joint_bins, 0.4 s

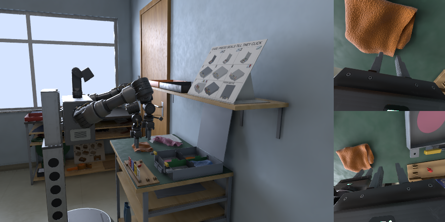R joints 124 32 -119 118 -61 21 -4, 471 -203 922, 0 11 -99, -2 -99 -11, 34. L joints 110 -17 -113 91 -67 20 13, 430 -68 832, 0 10 -99, -5 -99 -10, 35. Torso joints 615. Base. Camera -53 -1699 1381, 40 90 -17, 91 -40 1

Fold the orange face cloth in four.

128 128 128 128 128 128 128 79 124 128 125 127 129 124 128 80 128 128 128 128
